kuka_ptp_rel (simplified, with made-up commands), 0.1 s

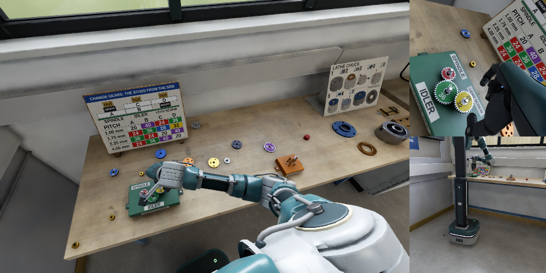R joints 23 27 -56 113 13 -71 37, 445 23 956, 0 0 -100, 90 43 0, 35, tips 15 12 112, 15 82 113, 6 43 69, -10 42 60, -22 40 54. Torso joints 885. Base. Head -25 51. Camera 122 -35 1601, 57 -26 -78, -42 -91 0

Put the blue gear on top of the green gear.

PTP_REL {A1 0.63, A2 -0.24, A3 0.24, A4 0.89, A5 0.47, A6 -1.83, A7 -0.06}
GRIP(35.7)
SET_ring({ring_x 0.0, ring_y -0.2, ring_z 1.2})
